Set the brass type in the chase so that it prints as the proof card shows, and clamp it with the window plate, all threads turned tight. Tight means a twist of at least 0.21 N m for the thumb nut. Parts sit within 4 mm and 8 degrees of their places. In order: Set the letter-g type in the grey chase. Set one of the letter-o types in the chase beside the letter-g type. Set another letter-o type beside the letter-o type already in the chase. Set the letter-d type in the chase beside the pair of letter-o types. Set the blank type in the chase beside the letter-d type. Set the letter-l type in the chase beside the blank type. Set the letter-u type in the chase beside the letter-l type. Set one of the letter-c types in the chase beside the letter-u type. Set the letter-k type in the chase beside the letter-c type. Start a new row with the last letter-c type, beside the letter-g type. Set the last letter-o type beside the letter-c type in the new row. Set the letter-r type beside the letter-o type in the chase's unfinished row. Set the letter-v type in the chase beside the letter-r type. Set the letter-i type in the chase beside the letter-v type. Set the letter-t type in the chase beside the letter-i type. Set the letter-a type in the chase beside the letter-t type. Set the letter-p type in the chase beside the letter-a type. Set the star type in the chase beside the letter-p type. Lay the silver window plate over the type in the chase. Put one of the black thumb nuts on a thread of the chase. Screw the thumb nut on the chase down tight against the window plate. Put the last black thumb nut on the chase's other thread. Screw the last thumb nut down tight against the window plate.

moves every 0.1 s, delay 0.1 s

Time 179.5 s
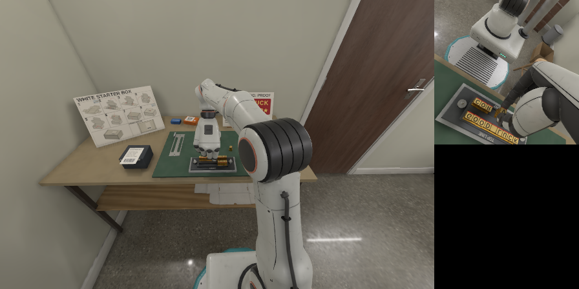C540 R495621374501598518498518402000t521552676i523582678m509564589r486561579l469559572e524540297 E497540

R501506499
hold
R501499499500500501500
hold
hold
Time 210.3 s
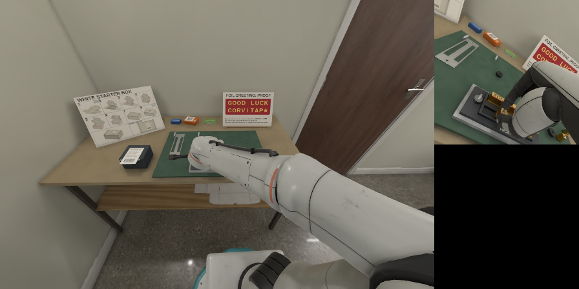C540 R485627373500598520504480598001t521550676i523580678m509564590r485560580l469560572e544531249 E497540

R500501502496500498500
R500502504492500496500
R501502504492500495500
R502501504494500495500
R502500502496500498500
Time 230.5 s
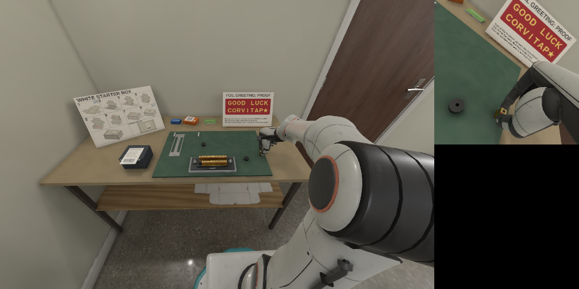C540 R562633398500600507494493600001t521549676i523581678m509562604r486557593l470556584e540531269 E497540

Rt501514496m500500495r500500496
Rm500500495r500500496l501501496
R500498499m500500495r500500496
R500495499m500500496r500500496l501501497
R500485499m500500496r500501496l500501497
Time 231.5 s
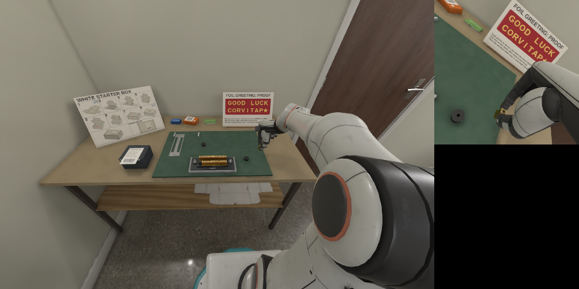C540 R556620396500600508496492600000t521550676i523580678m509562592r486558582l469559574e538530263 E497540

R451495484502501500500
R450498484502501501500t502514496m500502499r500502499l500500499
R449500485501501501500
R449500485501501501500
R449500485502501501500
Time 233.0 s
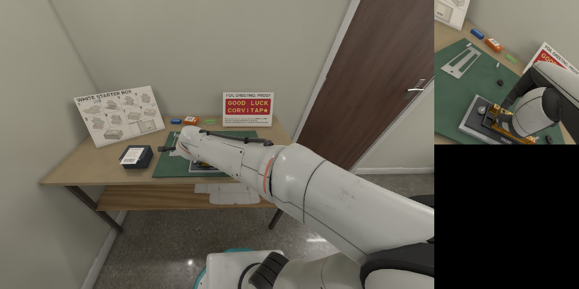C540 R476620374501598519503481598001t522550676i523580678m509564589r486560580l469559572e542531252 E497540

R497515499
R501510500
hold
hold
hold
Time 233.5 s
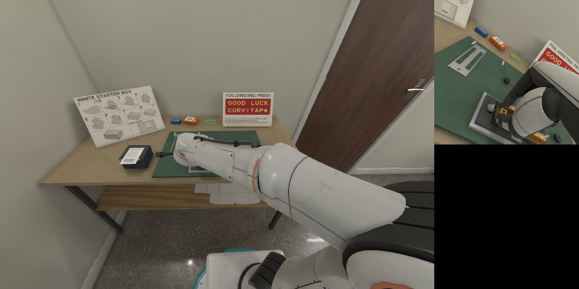C540 R475625373501598519503481598001t522550676i523580678m509564589r486560580l469559572e541531254 E497540

hold
R502499500
hold
R502499500
hold
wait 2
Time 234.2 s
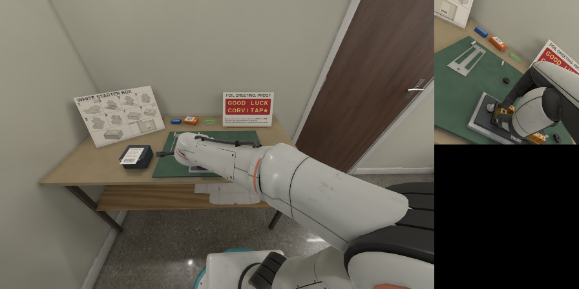C540 R475625374500598518503482598001t522550676i523580678m509564589r486560580l469559572e541531254 E497540

R505501500499500500500
R508502501
R506503500499500500500
R502503500
R501502500
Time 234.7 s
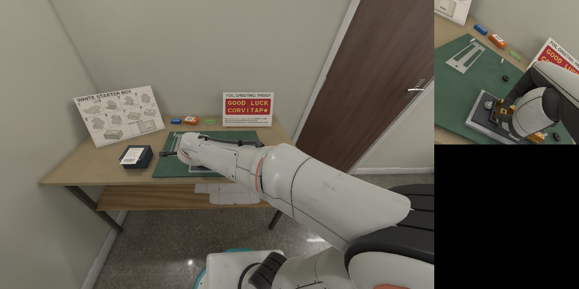C540 R477626374501599517503483599001t522550676i523580678m509564589r486560580l469559572e541531254 E497540

R501501499
R501500497
R501500497
R501500498
R500501499498500500500
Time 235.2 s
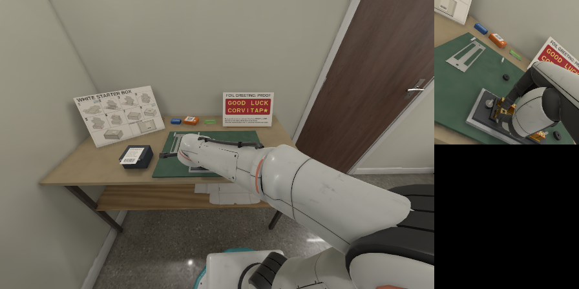C540 R478627373501599517503483598001t522550676i523580678m509564589r486560580l469559572e541531253 E497540

R500502501495500500500
R500502504492500500500
R501502504492500500500
R501501503494500500500
R501500502496500500500
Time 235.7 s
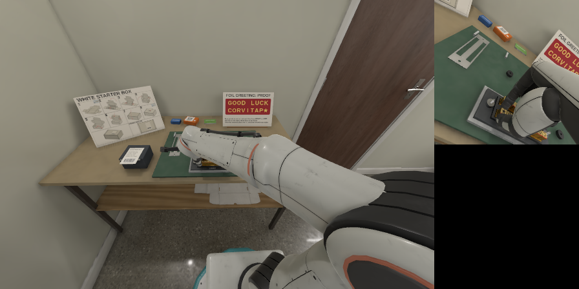C540 R477628374501600507503493600000t522551676i523580678m509564589r486560580l469559572e539530256 E497540

R501501501
hold
hold
Rt502511497i502491497
Rt501504499i501497499
Rt500499500i500501500
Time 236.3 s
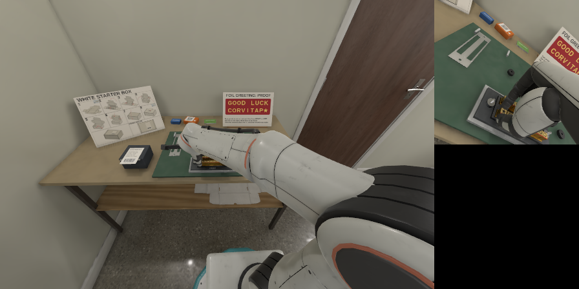C540 R478629374501600504503496600001t522550676i523580678m509564589r486560580l469559572e537530258 E497540

R500499499t500499500
Rt500498500i499502500
Rt500498500i499502500
Rt500497500i499503500
Rt500498500
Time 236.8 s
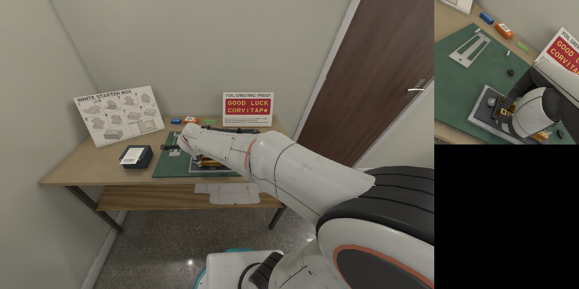C540 R477629374501600504503496600005t521547677i522582678m509564589r486560580l469559572e538530258 E497540

Rt500500499i499504500
Rt500501500
hold
Ri499504500
R501499499i499504501
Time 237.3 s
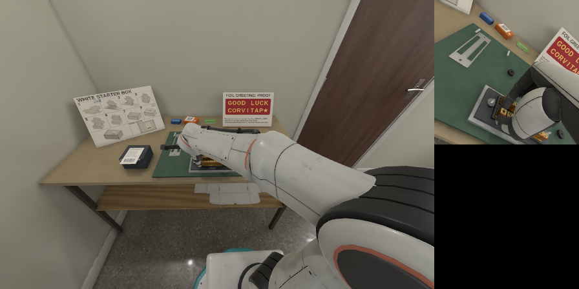C540 R477628374501600504503496600006t521547676i522584677m509564589r486560580l469559572e538530258 E497540

R501497499
R501494500
R499489503
R496485506499500501500r501500500l499500500
R491486511498500501500i500499500
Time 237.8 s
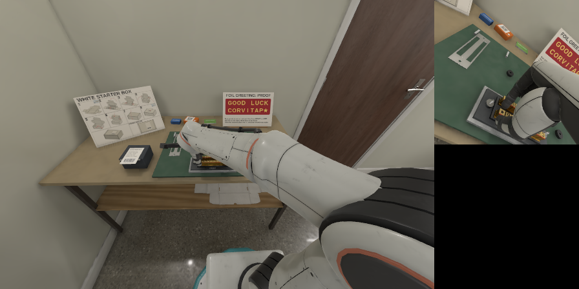C540 R477625375501600504503496600008t521547677i522587678m509564589r486560580l469559572e538530258 E497540

R488489516497500500500i500499500m500501504r501497504l500499502
R488493516m500498509r499497509l502497507
R491496512499500501500m500495509r499499507l503496507
R496498505499500501500m499498509r499499504l501498507
Rm499502505r500500503l500500504
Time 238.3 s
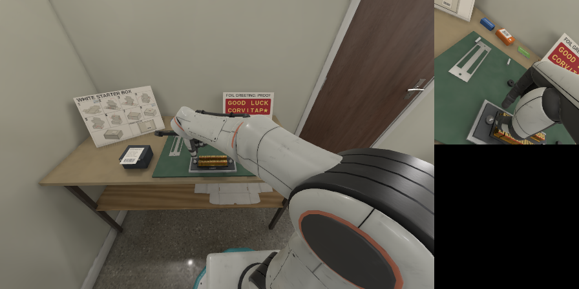C540 R471621382500600500503500600006t521547677i522587678m510561598r486558588l470556579e533531265 E497540

Rm499502505r500500503l500501504
Rr500500503l501500503
Ri500501500r500500502
Rt500493502i499509502
Rt499475504i498528504r500500501
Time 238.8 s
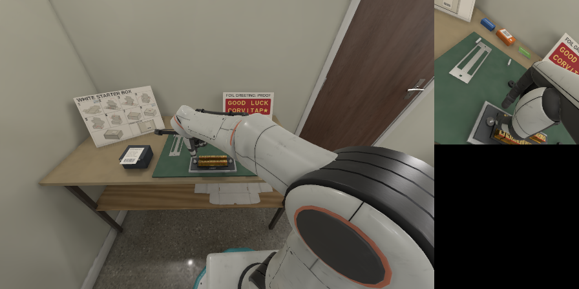C540 R471621381500600500503500600009t521546677i522588679m509563604r486557592l470556584e533531265 E497540

Rt500457502i498541502m500499501r500500501
Rt500452498i499543498r500500502
Rt501465496i501535494
Rt500478495
hold
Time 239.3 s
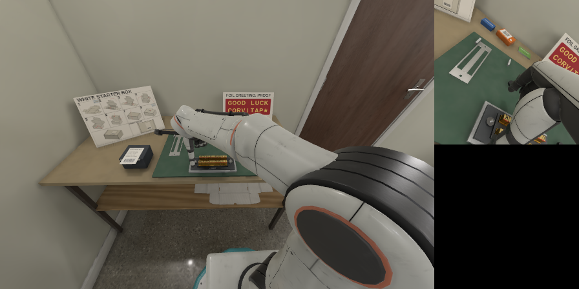C540 R471621381500600500503500600090t521491677i521644678m509562605r486557594l470556584e533531265 E497540

hold
hold
R500499501500499500500t500502501
R496498505501493500500t500513502i500494502
R492497510500487500500t500518502i500489502
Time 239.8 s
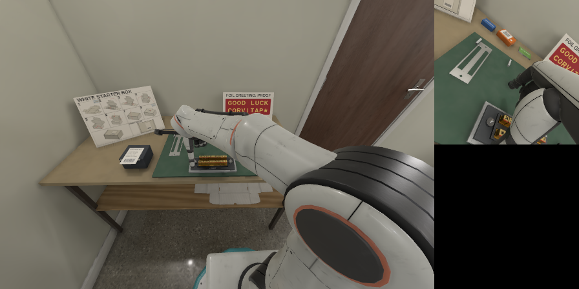C540 R470621383500600500499500600095t521488676i521647677m509562605r486557594l470556584e532531266 E497540

R488498515500481500500i500488501
R485499518500477500500t500510500i500489500
R483498520500475501500t500510500i500490500
R484498520500476502500t500512500i500488500
R485498520501477502500t500511500i500489500
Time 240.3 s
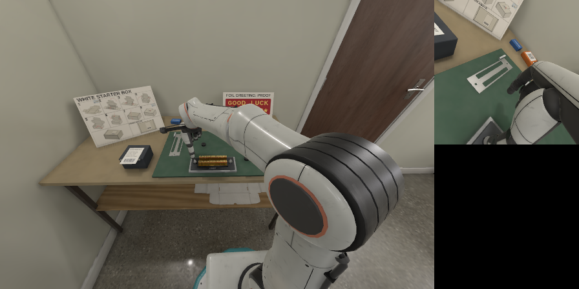C540 R462621392501600499458502591063t521510677i521627678m509562605r486557594l470556584e528532275 E497540

R484498519501476502500t500509500i500490500
R483498520501475501500t501508497i500489497
R483499521500474501500t500508492i500489491
R482499521500474502500t501509485i501488484
R481499523500473502500t500507486i500495491
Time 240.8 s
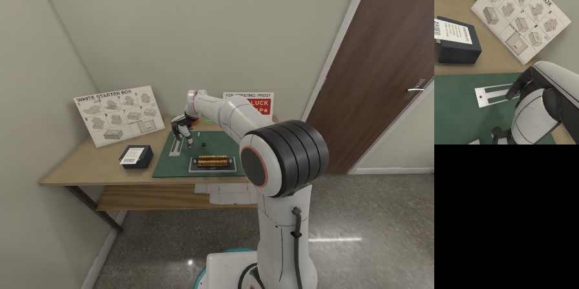C540 R452620403502600500421501561037t522526669i522607669m509562605r486557594l470556584e522538293 E497540

R480498524500471502500i500497492
R482501522500472502500t500508492i501494494
R484504519500476502500t501501496i501498495
R485505517499479501500t500499500i500501500
R487509516499481501500
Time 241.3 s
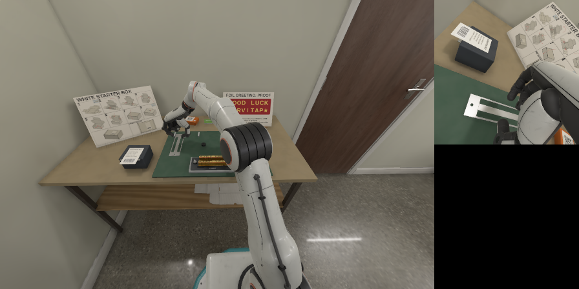C540 R442622415501600500401501517029t523531657i523602659m509562605r486557594l470556584e514557317 E497540

R489521514499483501500
R491529511500486501500
R495528506500492501500
R499520502500497501500
R501509500
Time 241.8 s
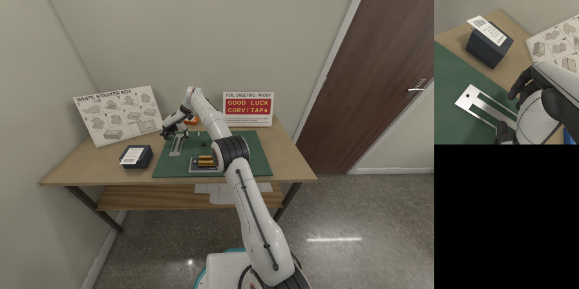C540 R438635420500600500400500496032t522530659i522604661m509562605r486557594l470556584e509574330 E497540

R501502499
R500499499500500500500
hold
hold
hold
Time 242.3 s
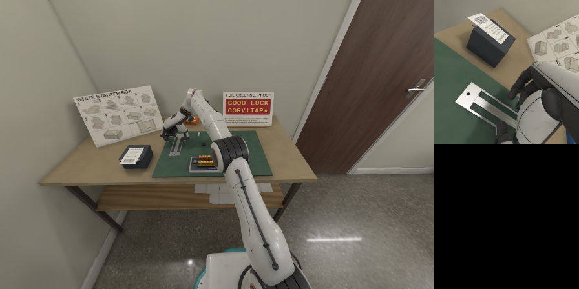C540 R438635420500600500400500496032t522530659i522604661m509562605r486557594l470556584e509574330 E497540

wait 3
R502507499500501500500
R502514500500502500500
R502516501
R501512500t501503496i501497496
R501506499t501505496i501495496
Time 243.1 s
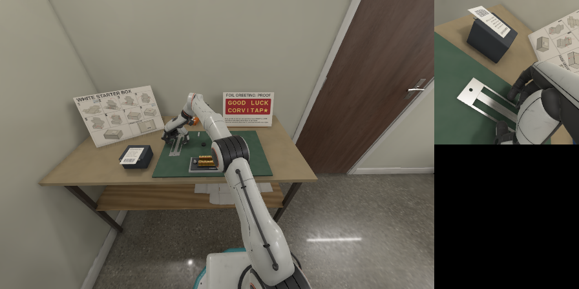C540 R438642420500600500400500497030t522530658i523603660m509562605r486557594l470556584e509574330 E497540

R501501499
Rt500502501i500497500
Rt500509499i501490498m500500496r500500496l500500497
Rt501516497i503484496l501500496
Rt501518495i503483494m500500495r500500496l501501496
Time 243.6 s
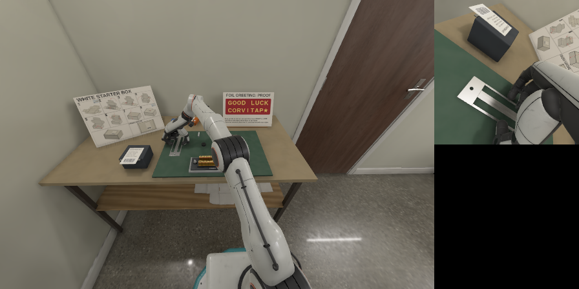C540 R438642420500600500400500497030t523531658i523602659m509562602r486557591l470556582e509574330 E497540

R501497499t501518494i503482493m500500495r500500496l501501496
R501494499r500500496
R501484499m500500496r500501496l500501497
R501474499m500500496r499501496l500501497
R501468498500501500500
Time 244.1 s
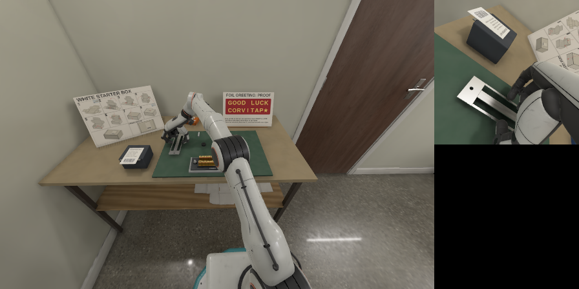C540 R438638420500600500400500497030t523531658i523602659m509562596r486558585l470557577e509573329 E497540

R503468497500502500500m501500496r499501496l500501497
R509475493500507500500m501500496l500501497
R515483488500511500500
R518488485500514500500m500502498r500502498l500501498
R521492483500517500500
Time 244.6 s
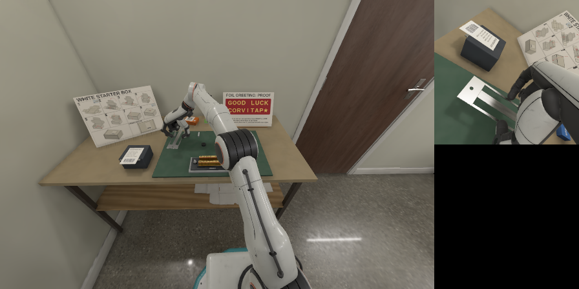C540 R443625416500600500401500513030t523531658i523602659m510562590r486559581l469559573e514559320 E497540

R524496481500519500500
R526498479501520500500
R529498477501522500500
R533498474500526500500
R536499471500529499500
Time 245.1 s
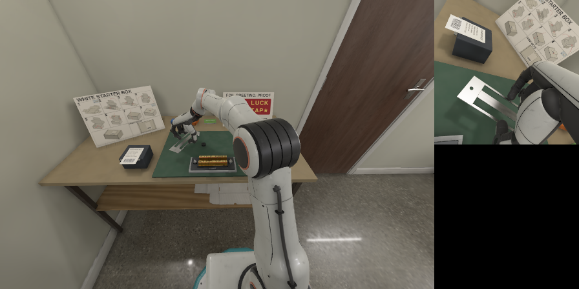C540 R458624405499600500415499553031t523531658i523602658m509564590r486560580l469560572e524539295 E497540

R536499471500529499500
R535499472500528499500
R533499474500526498500
R531499475500525498500
R530499476500525498500
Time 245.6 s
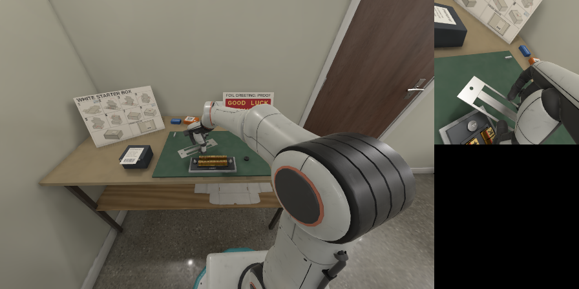C540 R476624390498600500454499589031t523531658i523602658m509564590r486560580l469560572e533531269 E497540

R530499477500524498500
R530501477499524498500
R529504478499523498500
R520507485499516497500
R511509493499509497500
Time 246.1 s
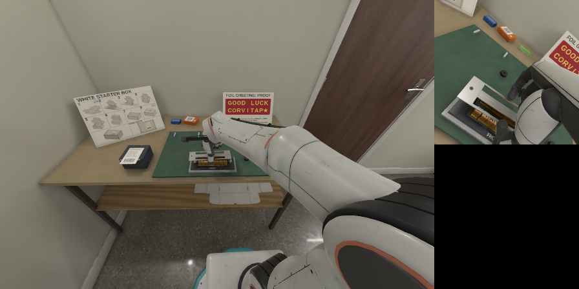C540 R491626379498600501494499600031t523531658i523602658m509564590r486560580l469560572e539530254 E497540

R505507498
hold
hold
R500499500
hold
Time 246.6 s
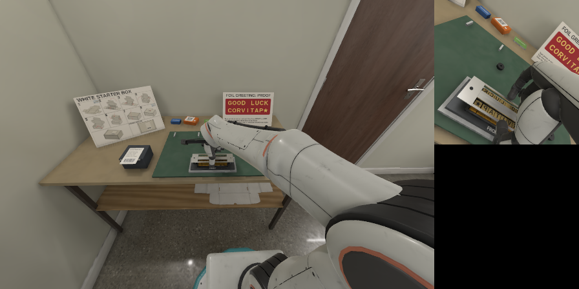C540 R492628378500600500497500600031t523531658i523602658m509564590r486560580l469560572e539530255 E497540

R500501501499500499500
R500503503499499499500
R501504502499499499500
R501503501
R501501499
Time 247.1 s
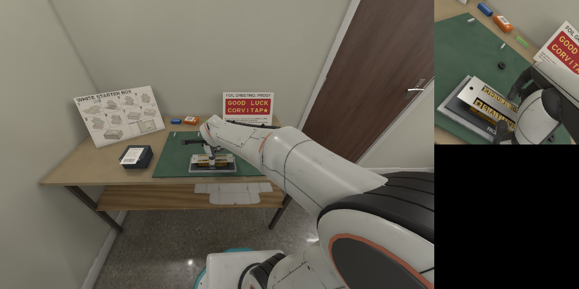C540 R492630379502600498496502600031t523531658i523602658m509564590r486560580l469560572e538530257 E497540

R501500498
R501500498
R500500498
R500500499
R501501500
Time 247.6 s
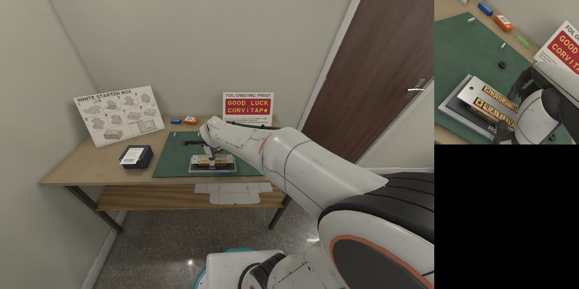C540 R492630378502600499496502600031t523531658i523602658m509564590r486560580l469560572e538530257 E497540

R501502501
R501502500
hold
hold
Rt500519494i503483494m500500499r500501499
hold
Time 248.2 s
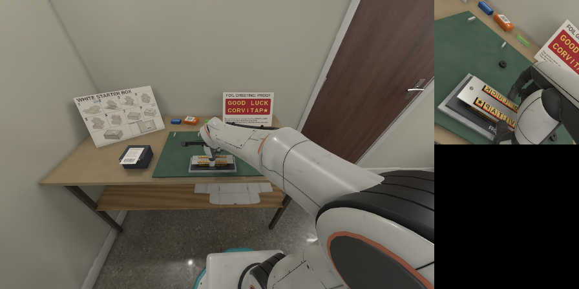C540 R492631379502600498496502600031t523531658i523602658m509564590r486560580l469560572e537530257 E497540

hold
hold
R500500500
hold
hold
hold
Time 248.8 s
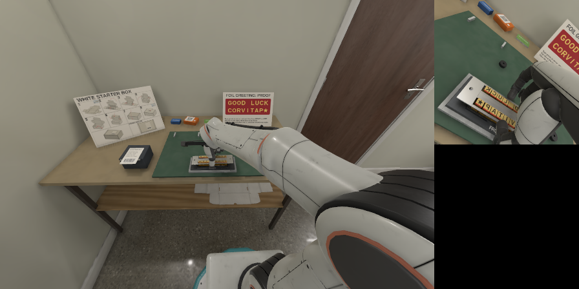C540 R492631379502600498497502600030t523531658i524602659m509564589r486561579l469560572e537530258 E497540

R501502500
R501504500
R500505500
R500505500
R501505500
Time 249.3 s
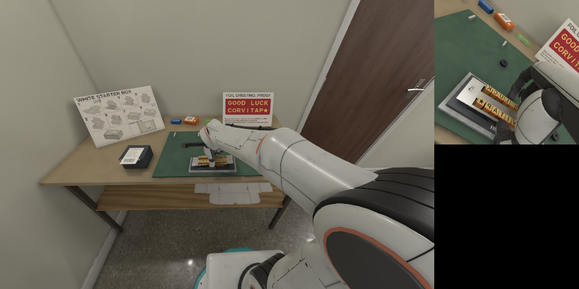C540 R492633379502600498497502600030t523531658i523602659m509564589r486561579l469560572e537530258 E497540

R501504500
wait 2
Rt500514495i502487496
Rt500505499i501495499
Rt500499501i500500501
R500498499t497499503i499502503
R500495499i499502503
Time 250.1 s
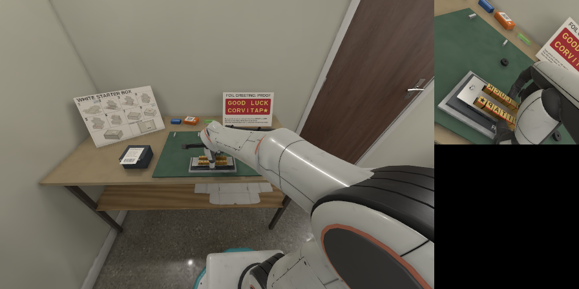C540 R492634379502600499497502600031t523530659i523602660m509564589r486561579l469560572e537530259 E497540

R501491499t499499502
R501487500t502502495i501497495m499498517r500496515l501496513
R501484500t503505494i501496495
R502483500t501503496i500499498
R511488501500501500500t500503499i500498501m500501502r500500502l501500502
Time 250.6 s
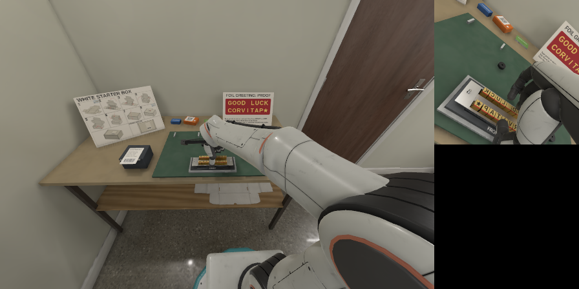C540 R492627379502600499496501600026t524534655i524600657m509562605r486557593l469555584e538530256 E497540

R522493503t500498499i500498499m500500501r500500501l501500501
R535497505500501501500t499499502i500498499m500500499r500500499l501500500
R546498507500502501500t500506500i501493496m500500497r500501497l500501497
R552499508501502500500t500503499i500499499m501500500r500501500l500501500
R552500508501502499500t501507496i501495498m500500499r500500499l500500499
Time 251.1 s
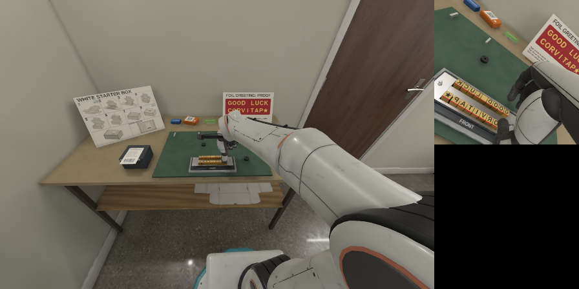C540 R512625382500600499499501600020t523537656i524595655m509562603r486558592l470556583e538531252 E497540

R553500508501503499500t500497499i499504501m500500502r500500502l500499502
R552501508
R550506508500502500500
R544512507500502500500
R529517504501502499500
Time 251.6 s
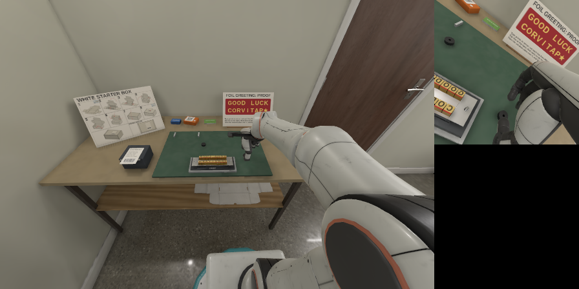C540 R539628387499600499503501600025t523534655i524599656m509562605r486557594l470555585e536530256 E497540

R514517501
R505511500
R501503500
R500500499
hold
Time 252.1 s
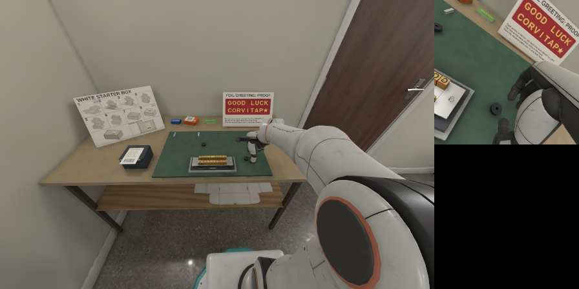C540 R542633387500600500504500600025t523534655i524599656m509562605r486557594l470555585e537530258 E497540

R500500500500499500500
R497504501500494500500
R495509503500489500500
R495513504500487500500
R496515504500488500500
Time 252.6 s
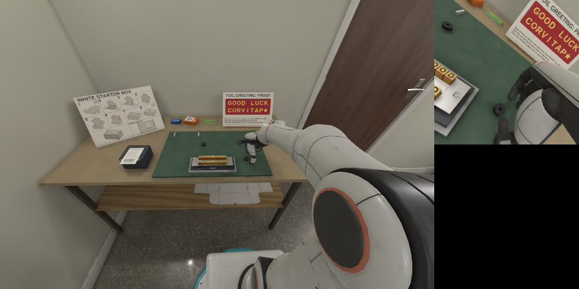C540 R541637388500600500490500599025t523534655i524599656m509562605r486557594l470555585e537530262 E497540

R498514502500493500500
R500512500
R500507499
hold
hold
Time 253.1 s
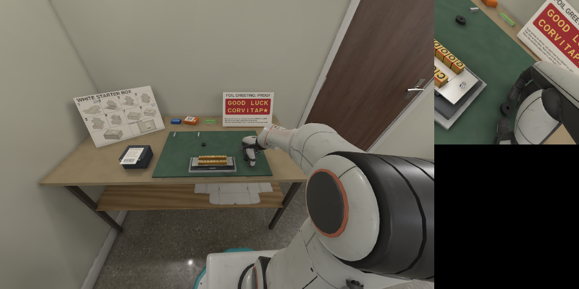C540 R540642389500600500484500599025t523534655i524599656m509562605r486557594l470555585e538531265 E497540

Rt501506500i500498501
Rt501511500i501492501
Rt501514500i501488500
Rt501509500i502488500
Ri501489500
Rt500493499i500499499
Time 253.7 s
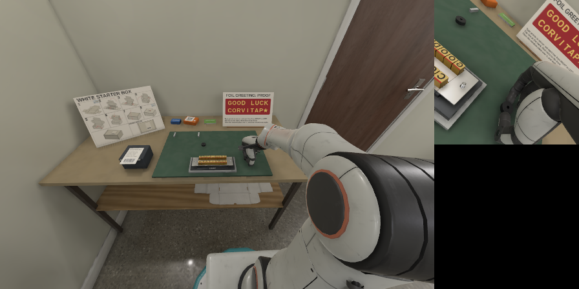C540 R540642389500600500484500599008t524546655i525590657m509562605r486557594l470555585e538531265 E497540

Rt500498497i501497496m500500496r500500497l501501497
Rt500504496i501495495r500500496l501501496
R500498500m500500495r500500496
R500489500t501509498i501493499m500500495r500500496l501501496
R500478499r500500496
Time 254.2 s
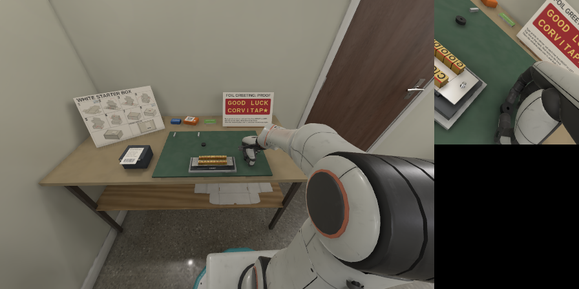C540 R540642389500600500484500599009t524543653i525587655m509562600r486557590l470556581e537530264 E497540

R496468497500499500500i501492498m500500496r500500496l501501497
R490464495t501508498i502491497m500500496r500501496l500501497
R479471490500498500500m500500496r499501496l500500497
R469481487500497501500m500500496r499501496l500501497
R463493484499497501500i501491496m500501496r499501496l500501497
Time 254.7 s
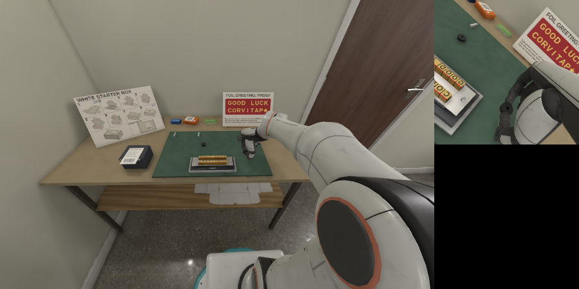C540 R533626386501600501482499598008t525544654i526586657m509562593r486558583l470558575e536530254 E497540

R464502484499497500500
R474509489
R487511495500499501500m500501499r500502499l500501499
R496508497
R499502499
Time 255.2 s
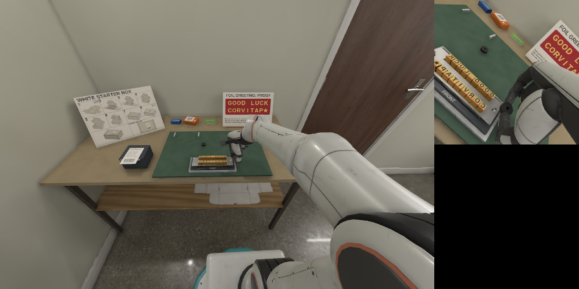C540 R520628381501600500478500598009t525544654i525586657m509563590r486559580l469559573e537531251 E497540

hold
hold
R496501498502499500500
R492503497504499500500
R493503497503500500500
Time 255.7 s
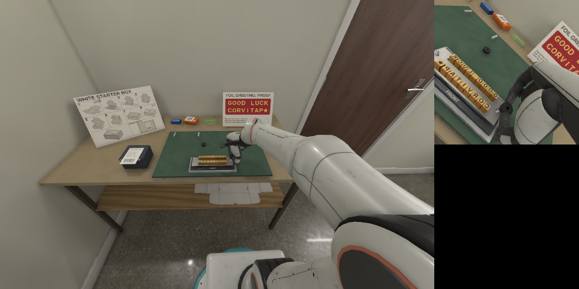C540 R518630380501600503477497597009t525544654i525586657m509564589r486560580l469560572e537531249 E497540

R497502497
R500502498500501500500
R501502500500503500500
R501501501500504500500
R501501501500504500500
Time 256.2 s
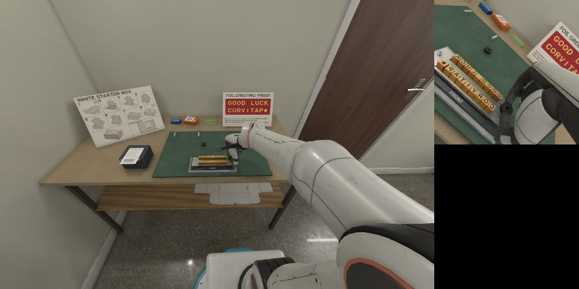C540 R517631380501600504480497598009t525544654i525586657m509564589r486560580l469560572e538531249 E497540

R501502501500505500500
R501502501500505500500
R500501500500505500500
R501501499501505500500
R501501499501505500500
